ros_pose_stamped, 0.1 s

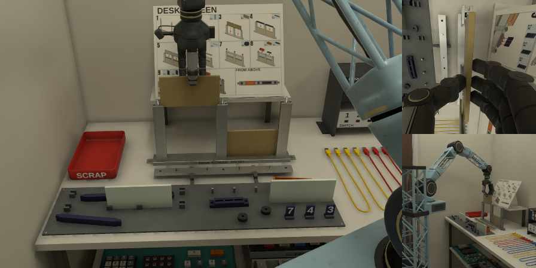R 874 -28 301, 8 -4 -100, 90 -43 9, 3, tips 0 -15 175, 30 11 178, 0 11 178, -30 11 178. Base. Camera -116 449 761, 76 -39 -52, -46 -89 -1
pose: {position: {x: 0.8742, y: -0.0284, z: 0.3006}, orientation: {x: 0.845, y: 0.533, z: 0.022, w: 0.037}}
gripper: {position: 0.0031}
thumb: {thumb_x: 0.0000, thumb_y: -0.0153, thumb_z: 0.1754}
index: {index_x: 0.0303, index_y: 0.0109, index_z: 0.1779}
middle: {middle_x: 0.0000, middle_y: 0.0111, middle_z: 0.1780}
ring: {ring_x: -0.0303, ring_y: 0.0113, ring_z: 0.1781}
base: {forward: 0.0000, left: 0.0000, turn_left: 0.000}

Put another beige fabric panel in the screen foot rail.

pose: {position: {x: 0.8736, y: -0.0275, z: 0.2755}, orientation: {x: 0.845, y: 0.533, z: 0.027, w: 0.043}}
gripper: {position: 0.0000}
thumb: {thumb_x: 0.0000, thumb_y: -0.0046, thumb_z: 0.1710}
index: {index_x: 0.0303, index_y: 0.0055, index_z: 0.1756}
middle: {middle_x: 0.0000, middle_y: 0.0054, middle_z: 0.1758}
ring: {ring_x: -0.0303, ring_y: 0.0053, ring_z: 0.1752}
